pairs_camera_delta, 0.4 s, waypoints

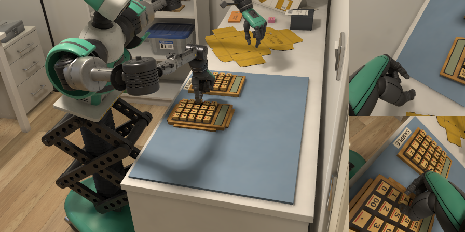R 94 -65 1540, 0 96 29, 32 -28 91, 9, tips 15 31 124, 15 66 125, 7 45 63, -11 43 56, -22 42 51. L 329 -306 1696, 8 83 55, -60 -40 69, 15, tips 15 -26 124, 15 -68 126, 6 -43 74, -10 -41 65, -21 -39 60. Base. Camera 844, -9 -83 -55

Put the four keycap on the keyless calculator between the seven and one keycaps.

R: position x=+0 y=+3 z=+1 rotation rx=+0.4 ry=-0.2 rz=-0.2 grip=+3 thumb thumb_x=+0 thumb_y=-2 thumb_z=+0 index index_x=+0 index_y=+1 index_z=+0 middle middle_x=+0 middle_y=+0 middle_z=+0 ring ring_x=+1 ring_y=-1 ring_z=+1 little little_x=+1 little_y=-1 little_z=+1 | L: position x=-1 y=+0 z=-1 rotation rx=+0.1 ry=-0.3 rz=-0.3 grip=-1 thumb thumb_x=+0 thumb_y=+0 thumb_z=+0 index index_x=+0 index_y=+0 index_z=+0 middle middle_x=+0 middle_y=+0 middle_z=+0 ring ring_x=+0 ring_y=+0 ring_z=+0 little little_x=-1 little_y=-1 little_z=-1 | base forward=+0 left=+0 turn_left=+0.0
